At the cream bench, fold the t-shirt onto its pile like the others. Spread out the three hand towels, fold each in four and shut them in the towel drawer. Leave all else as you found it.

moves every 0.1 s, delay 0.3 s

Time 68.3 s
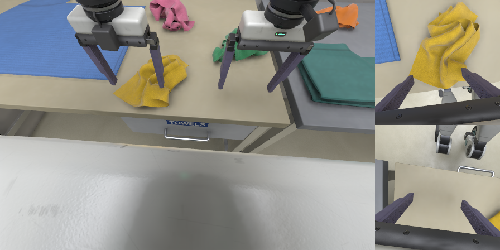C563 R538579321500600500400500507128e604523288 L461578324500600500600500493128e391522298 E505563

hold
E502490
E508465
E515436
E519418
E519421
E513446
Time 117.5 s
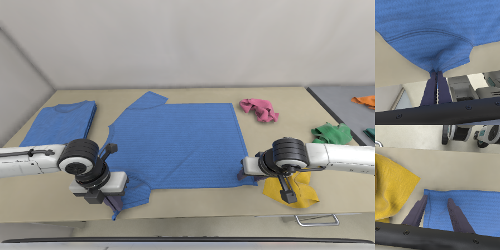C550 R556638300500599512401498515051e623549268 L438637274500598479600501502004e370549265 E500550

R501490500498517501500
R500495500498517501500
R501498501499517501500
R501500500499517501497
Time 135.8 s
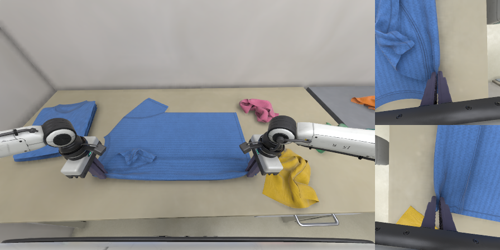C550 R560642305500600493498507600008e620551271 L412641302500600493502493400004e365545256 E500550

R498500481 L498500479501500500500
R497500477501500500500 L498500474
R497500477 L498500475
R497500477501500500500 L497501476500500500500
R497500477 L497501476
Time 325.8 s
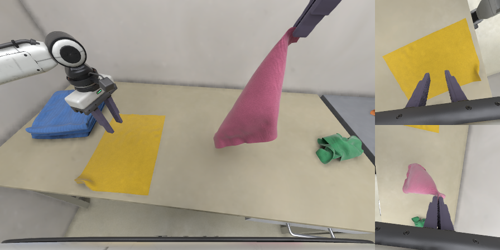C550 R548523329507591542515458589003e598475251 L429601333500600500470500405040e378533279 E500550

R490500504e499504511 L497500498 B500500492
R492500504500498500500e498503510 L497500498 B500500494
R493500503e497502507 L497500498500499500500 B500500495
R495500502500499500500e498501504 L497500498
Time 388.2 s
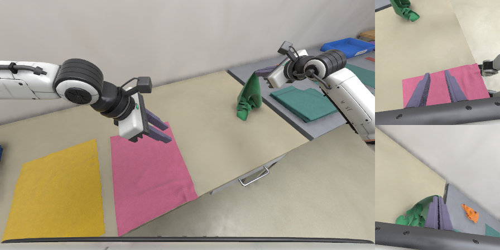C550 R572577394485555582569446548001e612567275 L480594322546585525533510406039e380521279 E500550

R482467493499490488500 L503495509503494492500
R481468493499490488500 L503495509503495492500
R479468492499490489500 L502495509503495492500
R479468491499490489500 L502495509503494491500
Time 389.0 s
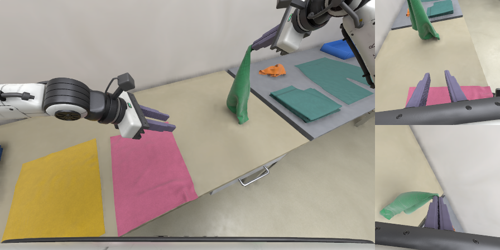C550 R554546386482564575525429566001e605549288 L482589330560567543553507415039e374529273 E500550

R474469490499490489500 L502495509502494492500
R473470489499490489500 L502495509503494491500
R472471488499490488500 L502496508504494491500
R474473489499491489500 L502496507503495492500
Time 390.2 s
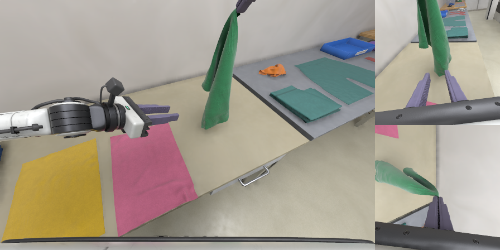C550 R533523378484571569484430569001e589526299 L484586337566550557565500424039e371540270 E500550

hold
hold
hold
hold
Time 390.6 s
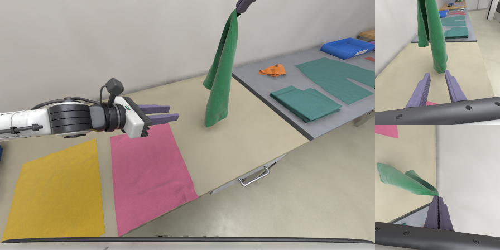C550 R533523378484571569484429569001e589526299 L484586337566550557565500424039e371540270 E500550

hold
hold
hold
hold
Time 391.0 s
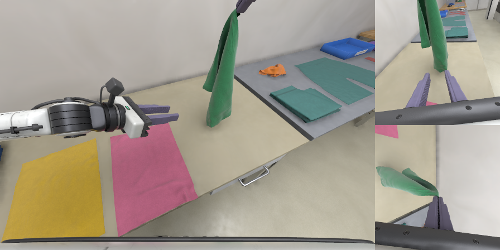C550 R533523378484571569484429569001e589526299 L484586337566550557565500424039e371540270 E500550

hold
hold
hold
hold
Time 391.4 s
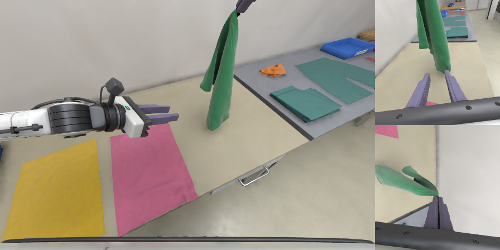C550 R533523378484571569484429569001e589526299 L484586337566550557565500424039e371540270 E500550

hold
hold
hold
hold
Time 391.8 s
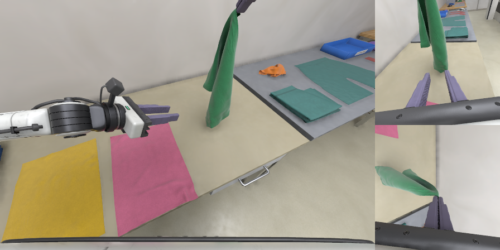C550 R533523378484571569484429569001e589526299 L484586337566550557565500424039e371540270 E500550

hold
hold
hold
hold
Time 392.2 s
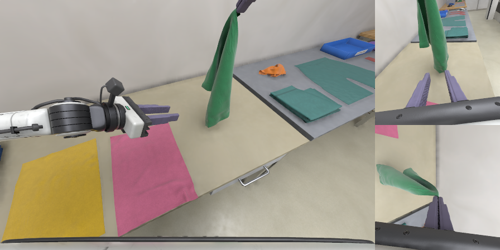C550 R533523378484571569484429569001e589526299 L484586337566550557565500424039e371540270 E500550

hold
hold
hold
hold
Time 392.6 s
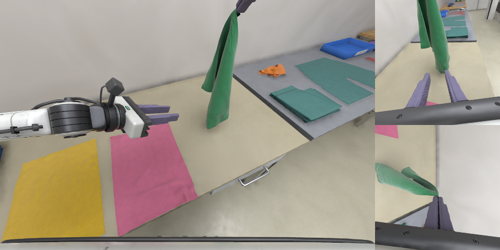C550 R533523378484571569484429569001e589526299 L484586337566550557565500424039e371540270 E500550

hold
hold
hold
hold
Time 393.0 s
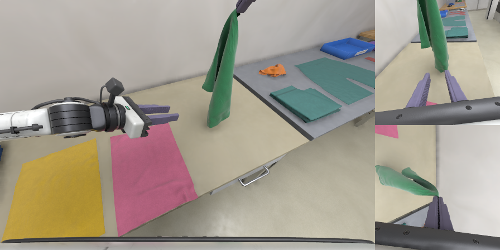C550 R533523378484571569484429569001e589526299 L484586337566550557565500424039e371540270 E500550

R500499500500496497500 L501500504500501499500
R500498499501492493500 L501499507501502498500
R500498499501491492500 L501499508502503498500
R500498499501492492500 L501499508502503498500
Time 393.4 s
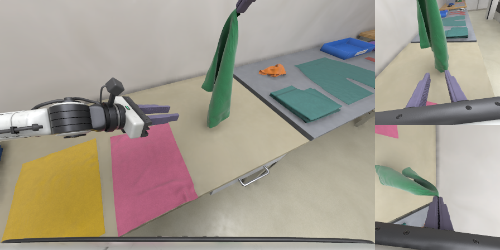C550 R533523378484571568479430568001e589526299 L484586338567549556565500424039e371540270 E500550

R501497499501492492500 L501499508501503497500
R501498499500491492500 L500499508501503497500
R501498499500491492500 L501498508502503498500
R500497498501491492500 L501499508502503498500
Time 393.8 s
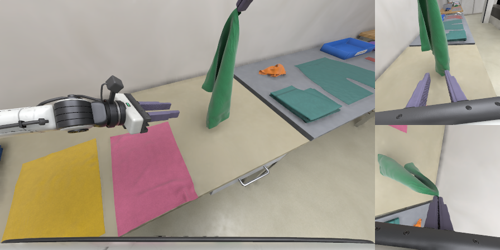C550 R534522377484572568464432564001e589524298 L485585341570546554561499421039e372540270 E500550

R500497499501492492500 L501499508501503498500
R500498499501492492500 L501499508501503498500
R500498499501491492500 L501499509502503498500
R501498499501491492500 L500499509502503498500
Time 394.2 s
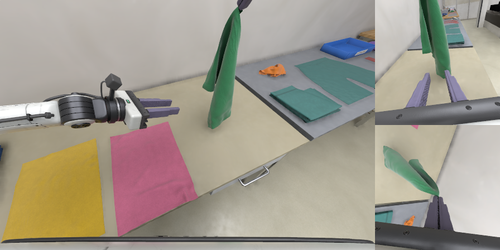C550 R534521377484573566448437557001e589522298 L485585344575542552557499418039e373537272 E500550

R501497499500492493500 L501498508501503498500
R501498499500492493500 L501498508501502498503
R500498499501491492500 L500499508502502498500
R500498499501491492500 L500500508502503497500
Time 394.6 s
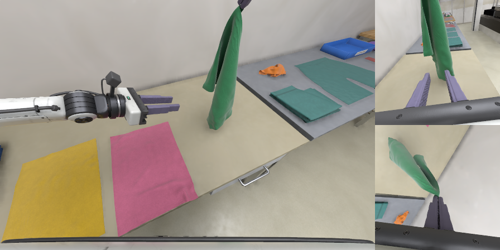C550 R534520376484575564432445548001e588520298 L486584349579538549553499415039e375532275 E500550

R500497499501492492500 L501498508501503497500
R500497499501492492500 L501499508501503498500
R501498499500491492500 L501499508502503498500
R501498499500492493500 L500499508502502498500
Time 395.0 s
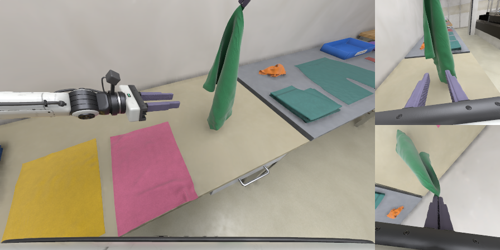C550 R534519376485576564420453537001e588518297 L486583352582533546549499413042e378527278 E500550

R500499499501495496500 L500499505
L500500501500501500500
hold
hold
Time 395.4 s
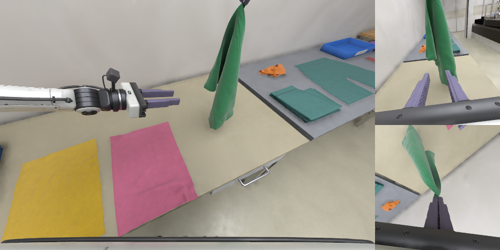C550 R534518375485576563413460528001e588516297 L486583355584530545547500412042e381526281 E500550

hold
L500500500
hold
hold
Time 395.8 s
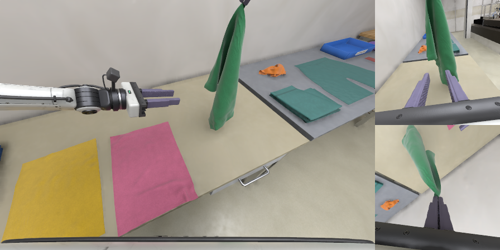C550 R534518376485576563413460528001e588516297 L486583355584531544546500411042e381525281 E500550

hold
hold
hold
hold
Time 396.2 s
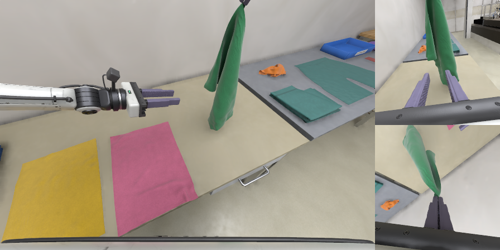C550 R534518376485576563413460528001e588516297 L486583355584531544546500411042e381525281 E500550

hold
hold
hold
hold
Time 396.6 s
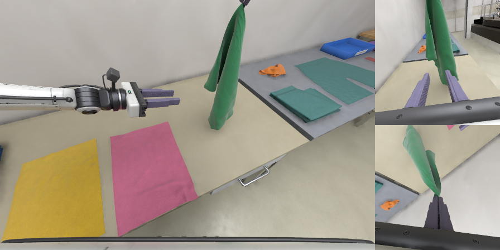C550 R534518375485576563413460528001e588516297 L486583355584531544546500411042e381525281 E500550

hold
hold
hold
hold
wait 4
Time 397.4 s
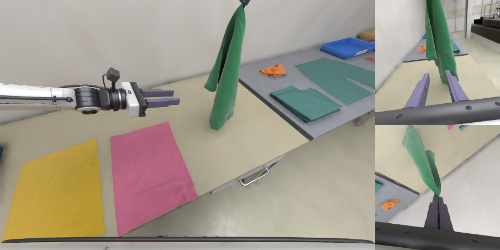C550 R534518375485576563413460528001e588516297 L486583355584531544546500411042e381525281 E500550

hold
R499499499500495499500
R498499498500490499500
R498500499500488500500
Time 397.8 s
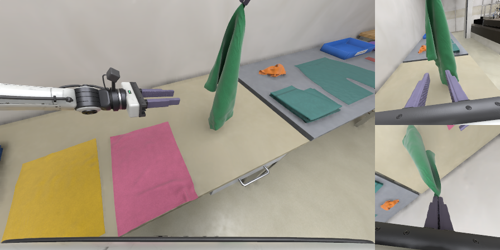C550 R534518375485576563413460528001e588516297 L486583355584531544546500411042e381525281 E500550

R497500499500488501500
R497500498500488500500
R497500498500488500500
R497500498500488500500
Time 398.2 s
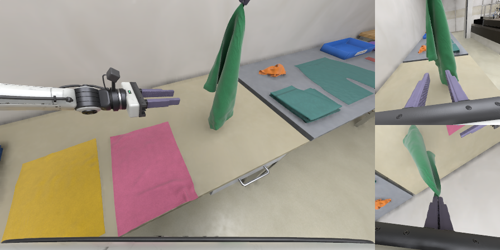C550 R533518375475576559409460513001e590518297 L486583355584531544546500411042e381525281 E500550

R498500498500488500500
R498500498500488500500
R498500498500488500500
R497500498500488500500
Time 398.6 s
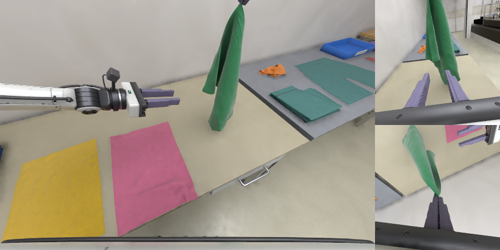C550 R532518374465577554408460496001e591519296 L486583355584531544546500411042e381525281 E500550

R497500498500488500500
R497500499500488500500
R497500499500488500500
R497500498500488500500
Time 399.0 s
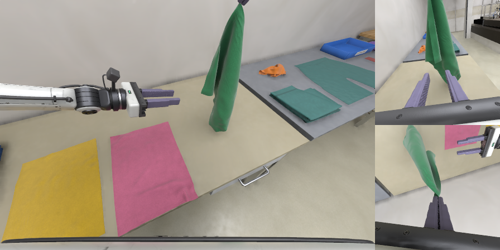C550 R531518373454577545411460477001e590519297 L486583355584531544546500411042e381525281 E500550

R497500498500488500500
R497500498500489500500
R498500498500490500500
R499500499500493500500
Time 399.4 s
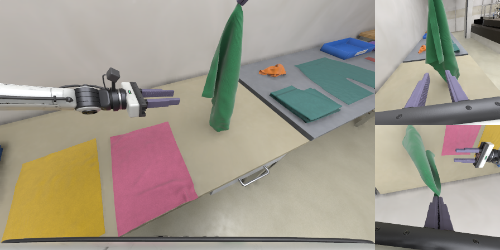C550 R530518372447577537416460463001e588518298 L486583355584531544546500411042e381525281 E500550

hold
hold
hold
R500500500
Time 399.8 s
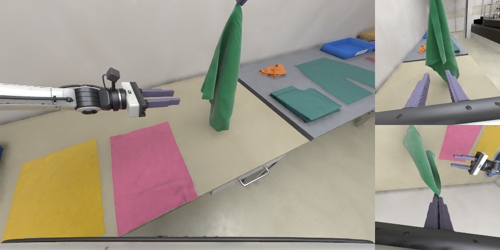C550 R529518372443576531421460454001e585517298 L486583355584531544546500411042e381525281 E500550

hold
hold
hold
hold
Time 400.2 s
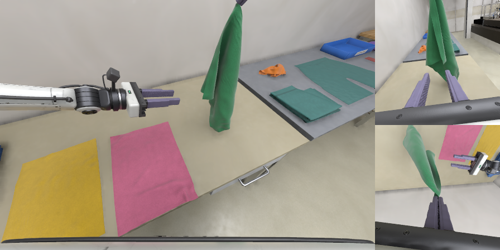C550 R529518372444577531421460454001e585517298 L486583355584531544546500411042e381525281 E500550

hold
hold
hold
hold
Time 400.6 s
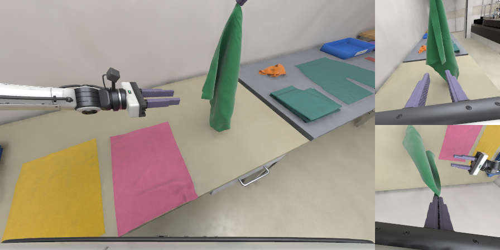C550 R529518372444577531421460454001e585517298 L486583355584531544546500411042e381525281 E500550

hold
hold
hold
hold
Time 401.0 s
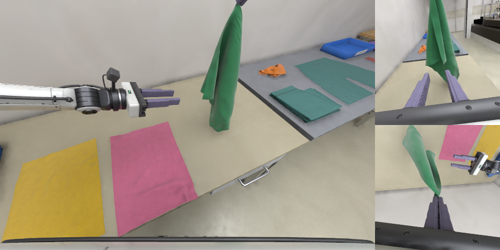C550 R529518372444577531421460454001e585517298 L486583355584531544546500411042e381525281 E500550

hold
hold
hold
hold
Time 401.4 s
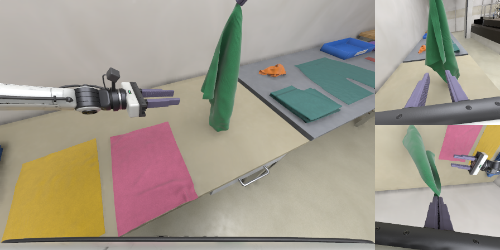C550 R529518372444577531421460454001e585517298 L486583355584531544546500411042e381525281 E500550

hold
hold
hold
hold
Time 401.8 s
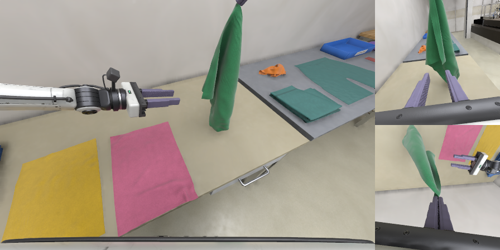C550 R529518372444577531421460454001e585517298 L486583355584531544546500411042e381525281 E500550

hold
hold
hold
hold
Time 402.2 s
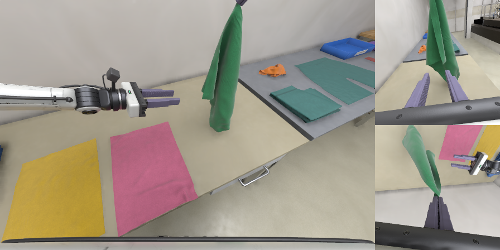C550 R529518372444577531421460454001e585517298 L486583355584531544546500411042e381525281 E500550

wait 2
L509502504500505498497
L518504508501510497495
L522506509501512497500e527504524
L521506508501513497500e525514522
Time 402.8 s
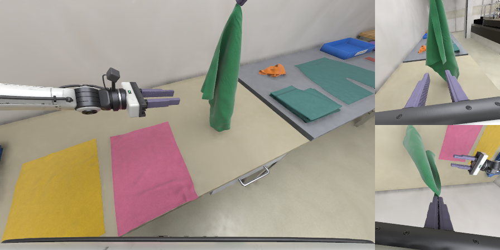C550 R529518372444577531421460454001e586517298 L486583355585530543546500411042e383524283 E500550

L519504508501513496496e525517520
L519504508501512496497e525519518
L520504507501509497500e524519516
L519505507501506498500e521516512
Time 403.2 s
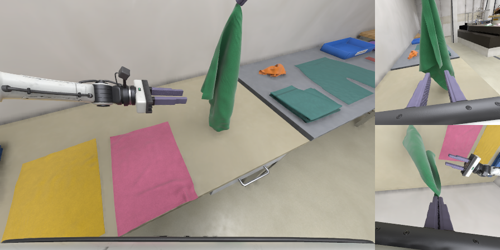C550 R529518372444577531420460454001e585517298 L497586360594524524525499403035e395528293 E500550

L519504506501503499500e516513508
L519503504
L519503503500500500500
R500499500 L519503503
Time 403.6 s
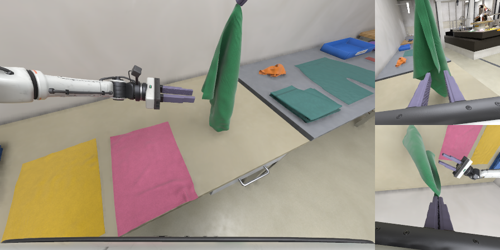C550 R529519372444577531421460454001e586517298 L504588362597521513514500401034e405536299 E500550

L519503501
L517502500
L511501500
L504501500
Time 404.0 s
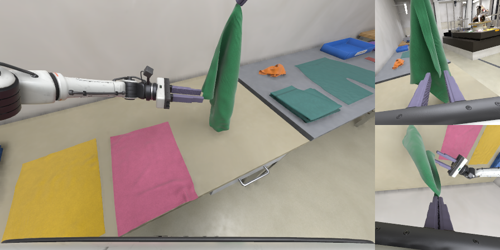C550 R529518372444577531421460454001e585517298 L513589363597521513513500401034e411538301 E500550

hold
hold
hold
hold
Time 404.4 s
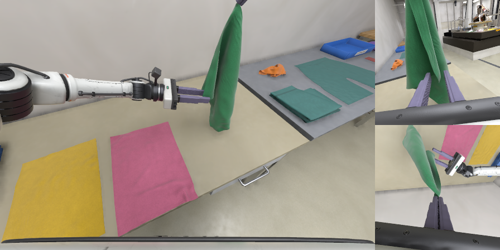C550 R529518372444577531421460454001e585517298 L517589363597521513513500401034e413539302 E500550

L500500500500500500489
L500499499500500500477
hold
L500499499500500500478
L500499499
L500499499
